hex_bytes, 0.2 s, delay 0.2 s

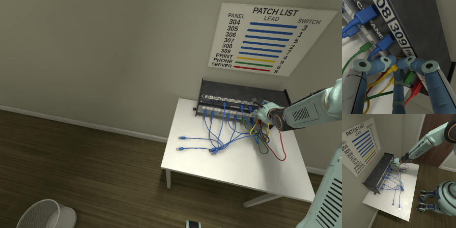R 457 584 490, 17 66 74, 91 -39 13, 6, tips 0 -14 145, 4 1 141, -13 7 146. Base. Camera 758, 0 78 62, 100 0 0

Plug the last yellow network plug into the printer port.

7E77F27C8800800800E908007F08008148068007F080A803800800800
